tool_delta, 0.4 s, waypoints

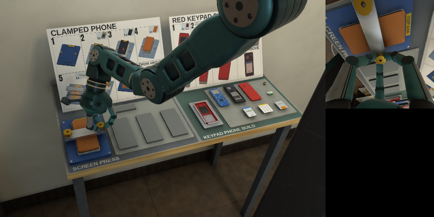R -160 772 758, 5 100 7, 40 -9 91, 22, tips 0 -18 152, 18 10 152, -17 10 153. Base. Camera 818, 4 67 74, 100 -7 0

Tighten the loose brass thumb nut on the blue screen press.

R505499498502492614485t500511495i485493493m516492491 B500500500
